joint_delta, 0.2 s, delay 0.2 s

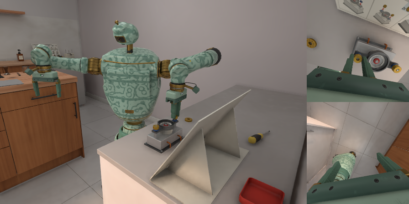R joints 123 76 -93 116 148 -128 87, 431 -372 153, 0 0 -100, 0 -100 0, 110. L joints 138 54 -125 106 136 -95 133, 505 299 112, 0 0 -100, 86 -50 0, 25. Torso joints 223. Base. Camera 1318 273 447, -94 -9 -32, -10 99 2

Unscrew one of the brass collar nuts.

R500501500501500501500500 L502501501499503495651476 B500500500
